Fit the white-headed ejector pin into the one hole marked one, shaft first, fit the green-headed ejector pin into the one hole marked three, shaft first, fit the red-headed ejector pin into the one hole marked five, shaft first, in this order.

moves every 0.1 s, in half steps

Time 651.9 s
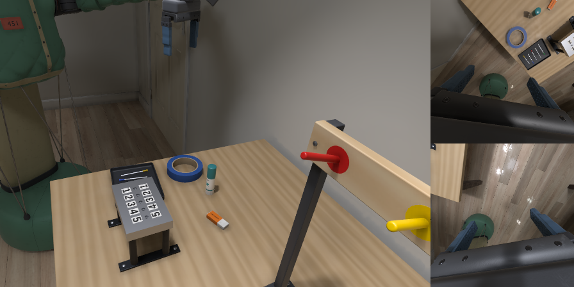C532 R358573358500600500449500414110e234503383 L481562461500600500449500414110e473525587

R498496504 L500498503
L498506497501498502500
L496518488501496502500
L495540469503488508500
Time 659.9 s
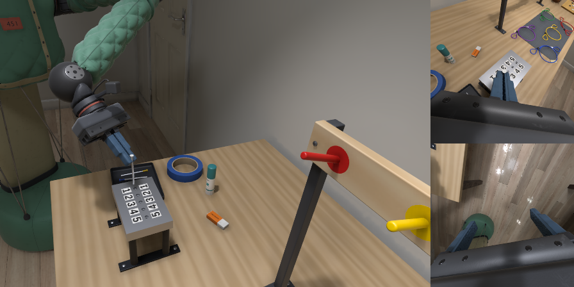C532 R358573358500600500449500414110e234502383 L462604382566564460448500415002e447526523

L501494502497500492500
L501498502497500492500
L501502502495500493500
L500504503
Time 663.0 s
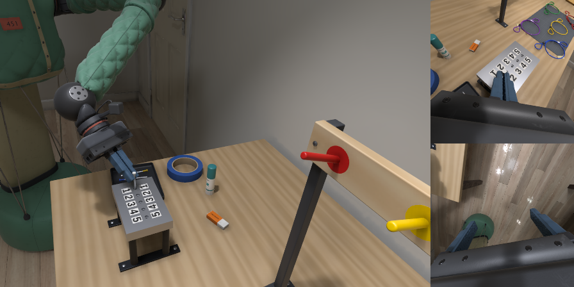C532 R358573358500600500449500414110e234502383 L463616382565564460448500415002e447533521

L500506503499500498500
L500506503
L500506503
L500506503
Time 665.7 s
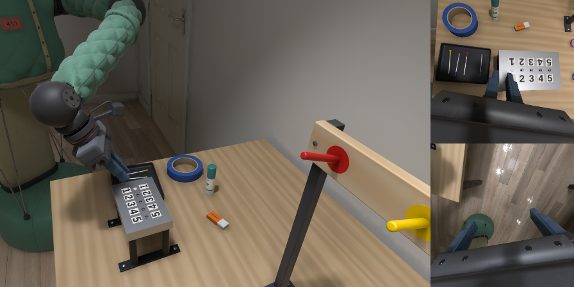C532 R358573358500600500449500414110e235502383 L457617386548586516532500405015e432545503

L486506515487428526500
L486508515483428524500
L488506514481428521500
L489508513477426519500
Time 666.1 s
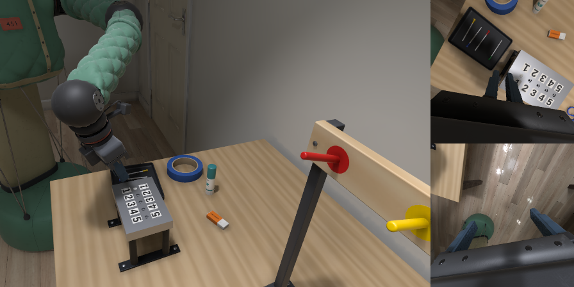C532 R358573358500600500449500414110e234502383 L454619388521595523575500434015e431552502

L486508512474426516500
L486508512472426513500
L488508511471428508500
L490508510472428505500
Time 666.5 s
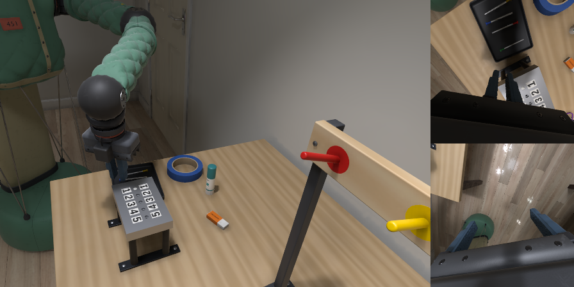C532 R358573358500600500449500414110e234502383 L452622390502599510598499481015e441557512

L488508511471428501500
L488508511469426498500
L488506511469426495500
L489508513471426491500
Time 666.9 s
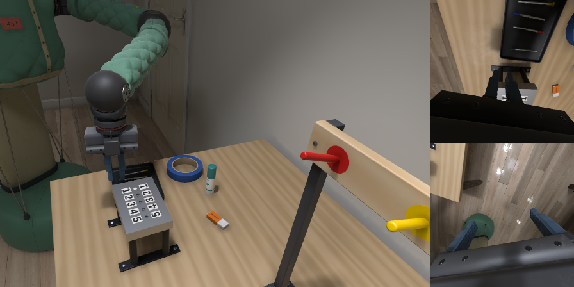C532 R358573358500600500449500414110e234502383 L449624391504599490595500533015e451560524

L488510511474426487500e514514520
L490510510476426483500e505510511
L490510510479426481500e493508490
L491510511481426477500e484504477
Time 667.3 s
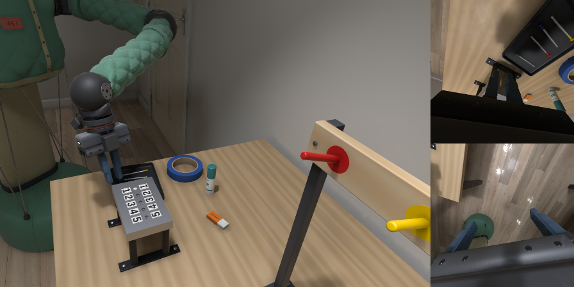C532 R358573358500600500449500414110e234502383 L448627393524595480565500576015e455560529

L488512511484426474500e472500461
L489514513487426472500
L488514511491424470500
L491514511496426471500
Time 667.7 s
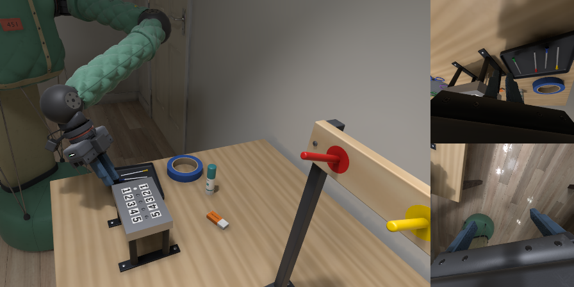C532 R358573358500600500449500414110e234503383 L446630395550586490519500598015e449559522

L489518513499428471500
L493520515503432473500
L495516511504444478500
L497512510506458484500
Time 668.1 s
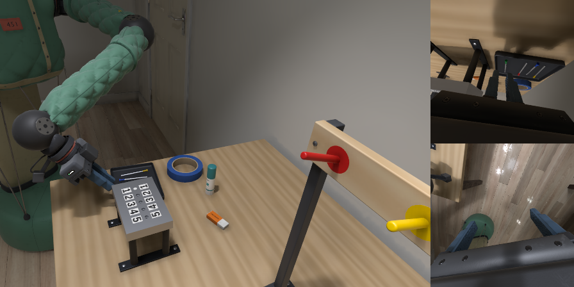C532 R358573358500600500449500414110e235503383 L444634397563576518472500596015e437563508

L499508508505476489500
L500504507503486493500
hold
hold
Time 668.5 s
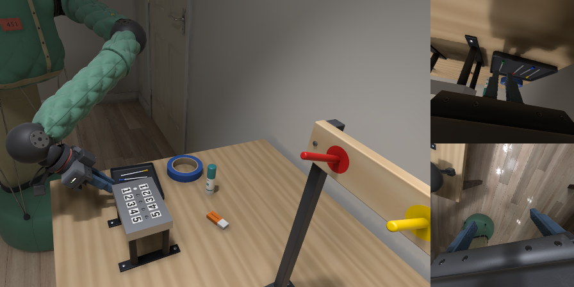C532 R358573358500600500449500414110e234502383 L444636397564572527460500592015e433565504

R500496503
hold
L498496501
hold
hold
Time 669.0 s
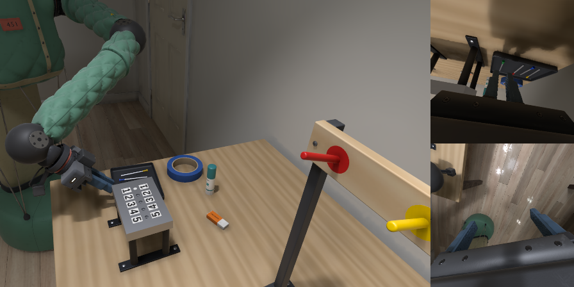C532 R358573358500600500449500414110e235502383 L444636397564572527461500592015e433565504

R498496504
L501498504
L507502507
L515508511502500499500
L528516515504500495500
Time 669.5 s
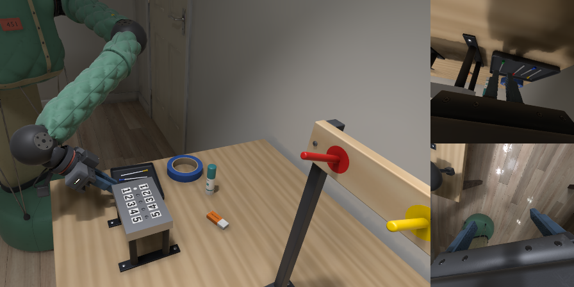C532 R358573358500600500449500414110e235502383 L447637398564571528460500592015e433566505

L536522519504500492500
L539526521503500493500
L536528519501502494500
L526528513
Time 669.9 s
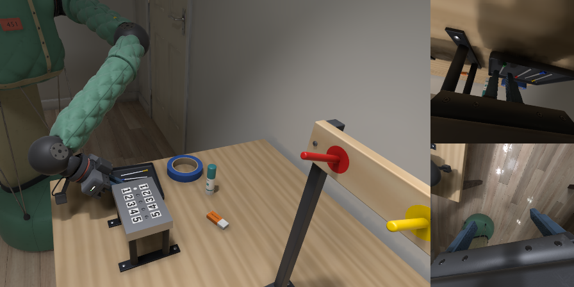C532 R358573358500600500449500414110e234503383 L454643401568568529461500592015e435568506

L514524510
L507516507
L501508504
L500500503
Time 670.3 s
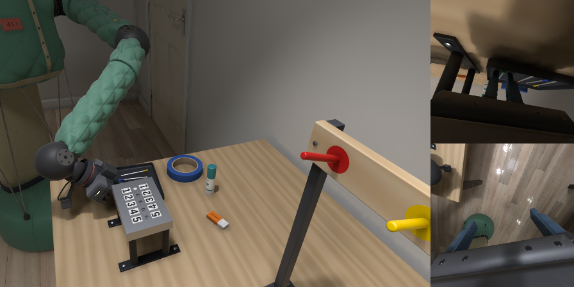C532 R358573358500600500449500414110e234503383 L456647402568567529461500592015e435570507

hold
L500496503500500500485
hold
hold
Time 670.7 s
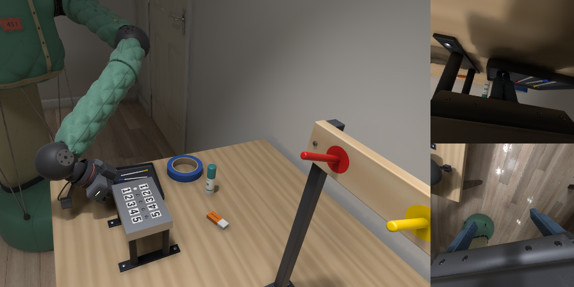C532 R358573358500600500449500414110e234503383 L456647402568567529461500592002e435570507

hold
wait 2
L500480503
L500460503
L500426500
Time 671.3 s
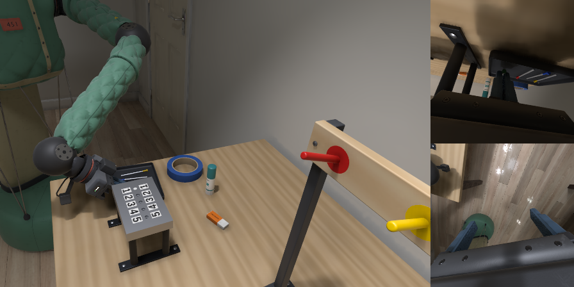C532 R358573358500600500449500414110e234503383 L456642402568567529461500592002e436568507

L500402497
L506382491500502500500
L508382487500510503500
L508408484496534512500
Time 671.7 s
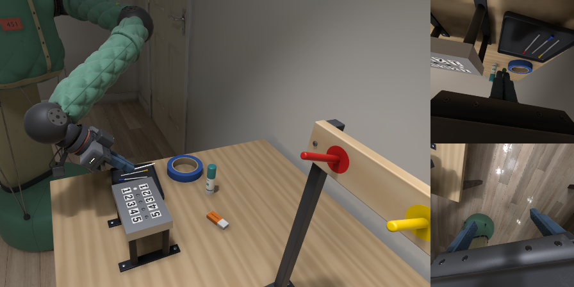C532 R358573358500600500449500414110e234503383 L457620399568569525466500594002e438556509

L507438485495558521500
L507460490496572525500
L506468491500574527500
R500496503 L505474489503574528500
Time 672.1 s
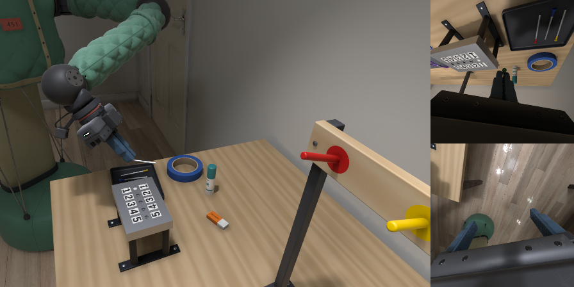C532 R358573358500600500449500414110e234503383 L458612397561579495509499600002e450547523

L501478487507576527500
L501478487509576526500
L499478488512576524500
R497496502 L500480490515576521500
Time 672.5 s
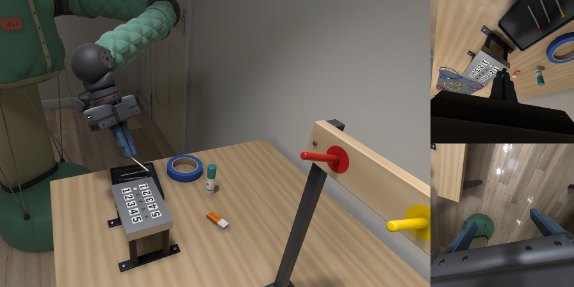C532 R358573358500600500449500414110e234503383 L458608394534590473564499577002e457547533

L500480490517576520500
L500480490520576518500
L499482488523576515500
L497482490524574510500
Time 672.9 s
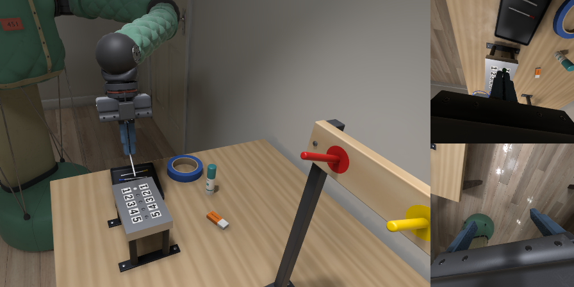C532 R358573358500600500449500414110e234503383 L459604391509597477594500534002e457550532

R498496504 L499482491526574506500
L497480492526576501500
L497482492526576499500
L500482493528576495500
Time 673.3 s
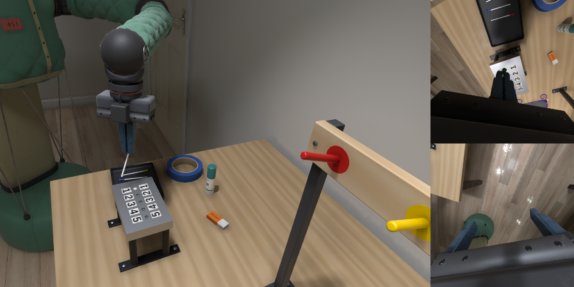C532 R358573358500600500449500414110e234503383 L459601389499600493598500481002e449548522

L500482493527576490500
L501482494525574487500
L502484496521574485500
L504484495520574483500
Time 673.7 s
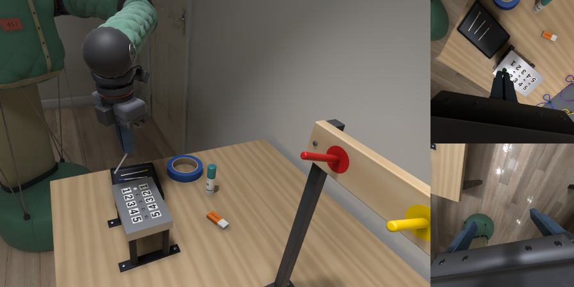C532 R358573358500600500449500414110e234503383 L459599387508599509575500433002e439544510

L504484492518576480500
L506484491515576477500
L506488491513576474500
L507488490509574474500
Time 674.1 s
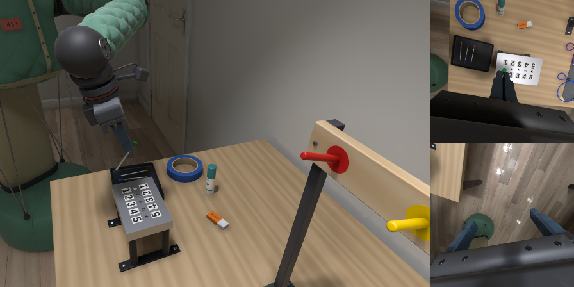C532 R358573358500600500449500414110e234503383 L460597384527596510536500407002e435539506

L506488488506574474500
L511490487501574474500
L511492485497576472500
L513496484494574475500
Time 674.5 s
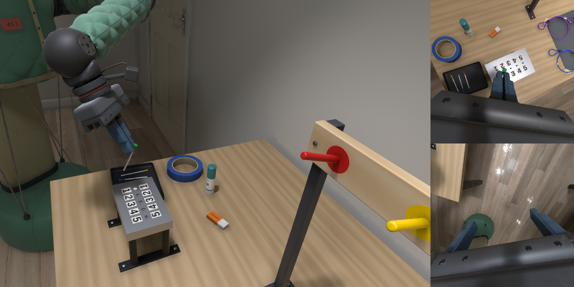C532 R358573358500600500449500414110e234503383 L463596380548587489477500403002e440533513

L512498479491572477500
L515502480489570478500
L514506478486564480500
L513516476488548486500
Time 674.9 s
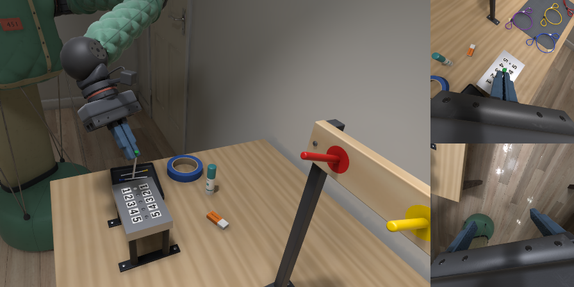C532 R358573358500600500449500414110e234503383 L466597375548578459435501424002e448533523

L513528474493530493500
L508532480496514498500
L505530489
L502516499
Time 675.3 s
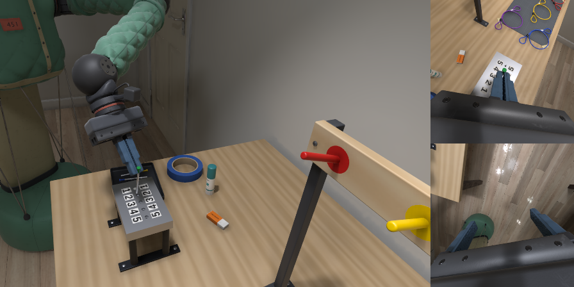C532 R358573358500600500449500414110e234503383 L468604371545576453428500431002e449538523

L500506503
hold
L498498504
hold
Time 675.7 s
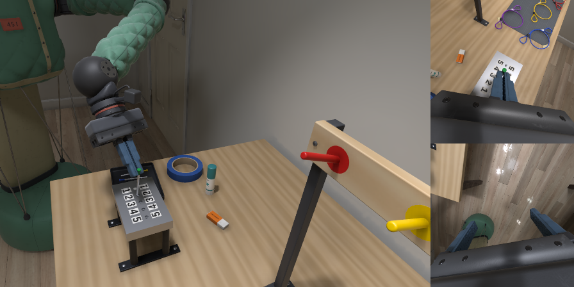C532 R358573358500600500449500414110e234503383 L468604371545576453428500430002e449539523

L500498503
hold
hold
L498494504498502497500
L498492504494502495500
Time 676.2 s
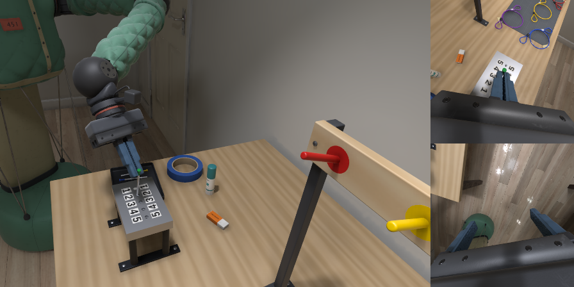C532 R358573358500600500449500414110e234503383 L468604371546575453428500431002e449539523

L498492504489500491500
L501494504486500488500
L499496506485500486500
L498498504485500486500
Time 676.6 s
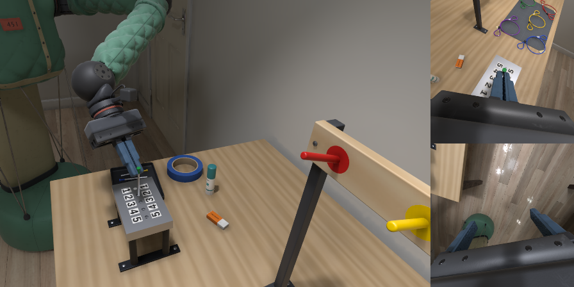C532 R358573358500600500449500414110e234503383 L468604372550568447428500431002e451538525

L498502501490500490500
L503504500494500495500
L501504502
hold
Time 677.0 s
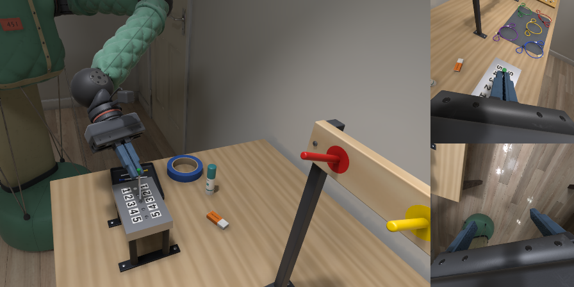C532 R358573358500600500449500414110e234503383 L468605371554562443428500431002e451539526

hold
hold
L500496503
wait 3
L500498503
L500502503
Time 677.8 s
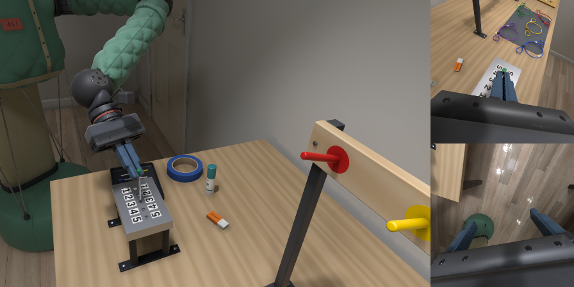C532 R358573358500600500449500414110e234503383 L468605371554562443428500431002e451539526

L500504503
L498504504
L498504504
L498506504
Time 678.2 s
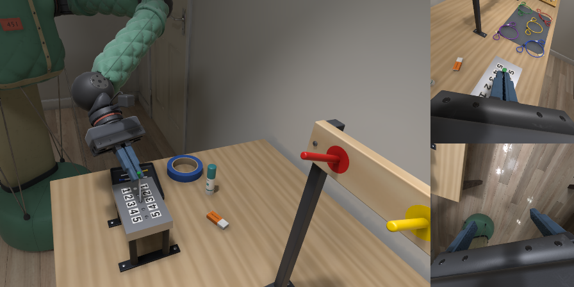C532 R358573358500600500449500414110e234503383 L468607371554562443428500431002e451540526

L500508503
L500508503
L500506503
L500506503
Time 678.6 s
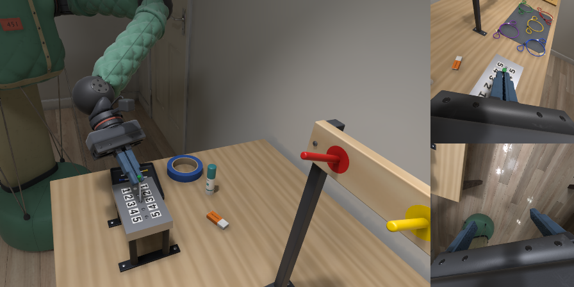C532 R358573358500600500449500414110e234503383 L468610371554562443428500431002e451541525

L500506503
L500508503
L500508503
L500508503
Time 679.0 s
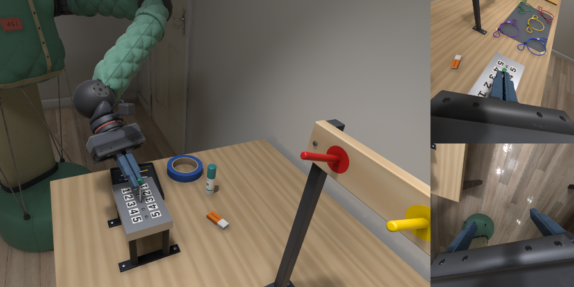C532 R358573358500600500449500414110e234503383 L468612371554562443428500431002e451543525

L500508503
L500510503
L500510503
L500508503
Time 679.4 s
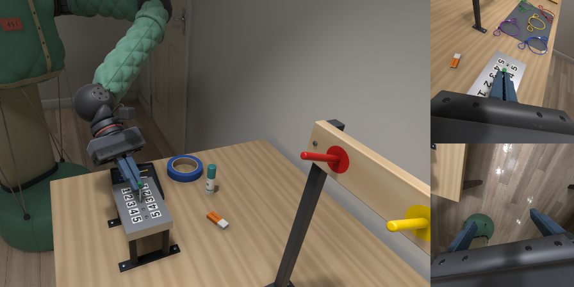C532 R358573358500600500449500414110e234503383 L468614371554562443428500431002e451544525

L500508503
L500508503
L500508503
L500510503
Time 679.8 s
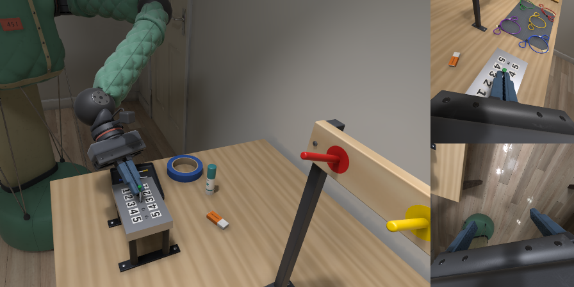C532 R358573358500600500449500414110e234503383 L468617371554562443428500431002e451546524

L500508503
L500508503
L500508503499500498500
L500508503
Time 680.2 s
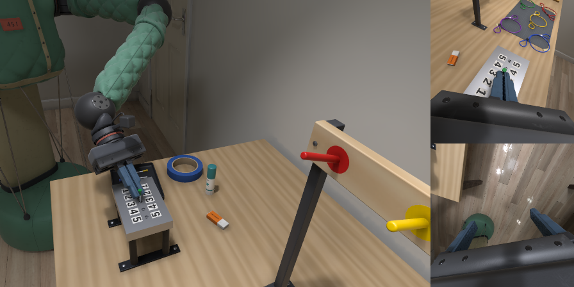C532 R358573358500600500449500414110e234503383 L468619371554561443428500431002e451547524

L498506504
hold
hold
hold
L500494503500500500513
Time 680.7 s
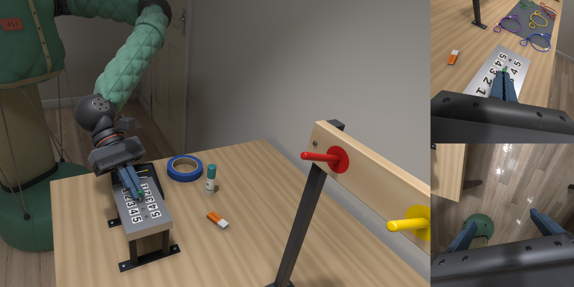C532 R358573358500600500449500414110e234503383 L468620371555561443428500431002e451548524

hold
hold
hold
L498498504
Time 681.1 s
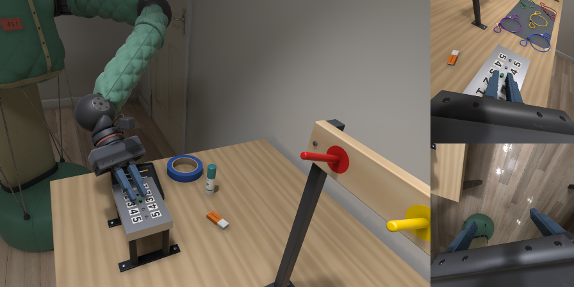C532 R358573358500600500449500414110e234503383 L468620371555561443428500431015e451548524

hold
hold
hold
L501484509501498502500
L502470520505496507500
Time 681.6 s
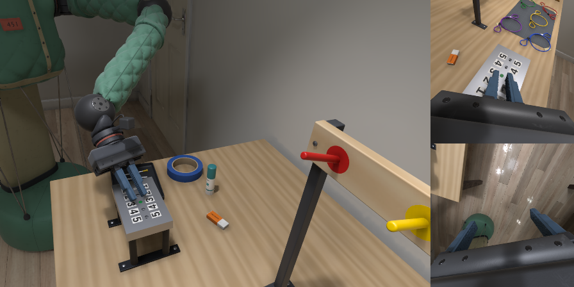C532 R358573358500600500449500414110e234503383 L468620371555561443428500431015e451547524

L507466544514484517500
L512470568525472529500
L511482581533462540500
L511494581535458549500
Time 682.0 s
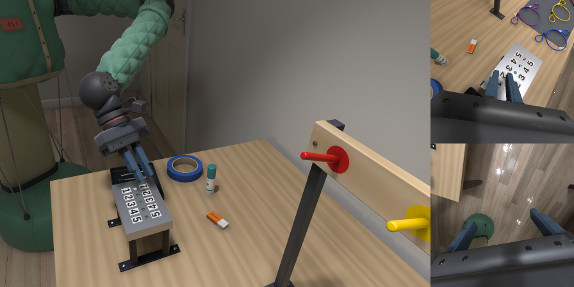C532 R358573358500600500449500414110e234503383 L470614381552575459438500422015e453541527

L508502577532454556500
L508508573528456556500
L507512571525456559500
L507514571520454562500
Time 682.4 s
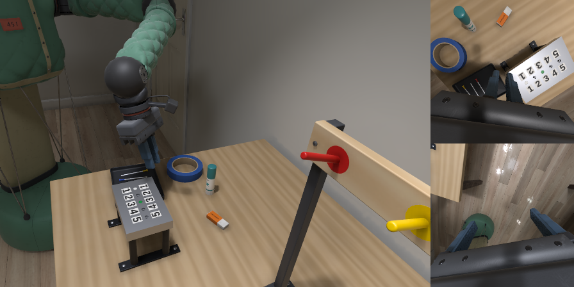C532 R358573358500600500449500414110e234503383 L472616398522597492469499405015e454546529

R498496504 L505516570514454564500
L504522568511454563500
L502530568505454563500
L500534566500456562500
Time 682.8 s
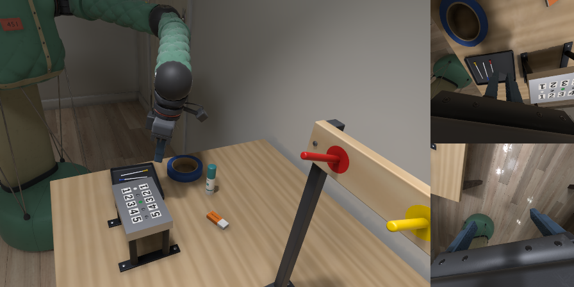C532 R358573358500600500449500414110e234503383 L473620411479598500501500400015e459558536

L500542562495460558500
L496548552493464552500
L489552537490470541500
L488544521491478529500
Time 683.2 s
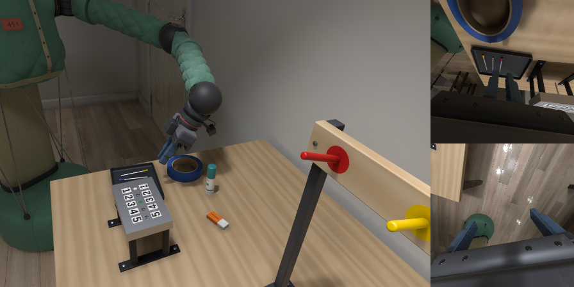C532 R358573358500600500449500414110e234503383 L472630421447584485527500404015e465575551

L489528508494488516500
L493514505499494508500
R497496502
L500498503
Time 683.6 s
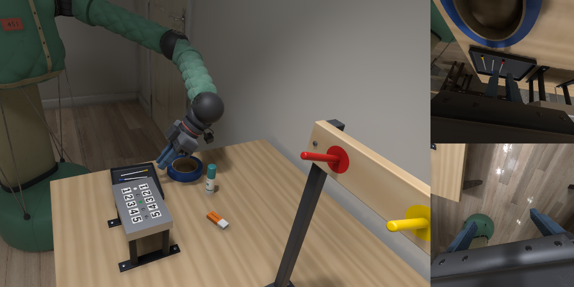C532 R358573358500600500449500414110e234503383 L471635422442579480533500405015e465581554

hold
L500498503
R500496503
hold
hold
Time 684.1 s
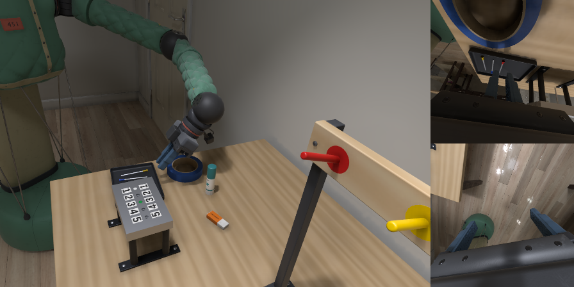C532 R358573358500600500449500414110e234503383 L471635422442579480532500405015e465581554

R498496504
hold
L493502500498498501500
L483508497
L471520494
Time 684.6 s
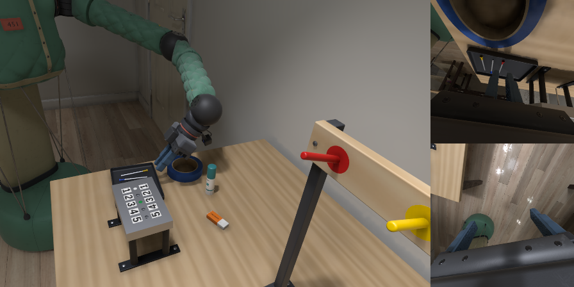C532 R358573358500600500449500414110e234503383 L469636421442579479533500406015e465582554

L464526491
L461534491
L466532490
L474530494
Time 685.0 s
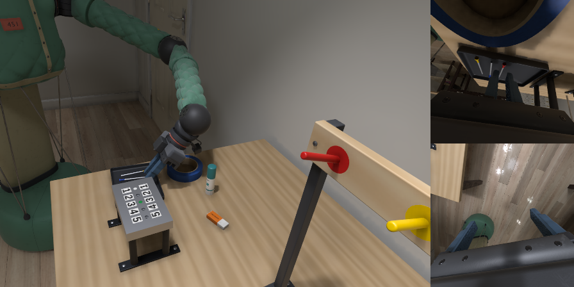C532 R358573358500600500449500414110e234503383 L462644418442579480533500406015e464586553

L483526497
L493516500
L497508502
hold
